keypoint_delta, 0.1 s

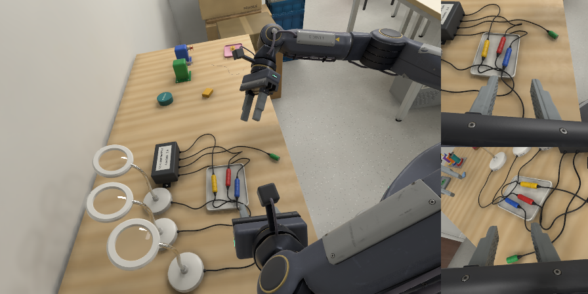R 15 456 511, -34 54 -77, -60 51 62, 42. L 4 455 233, -15 62 77, 99 11 11, 42. Camera 576, -11 74 66, 99 15 0

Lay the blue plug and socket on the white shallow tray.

done
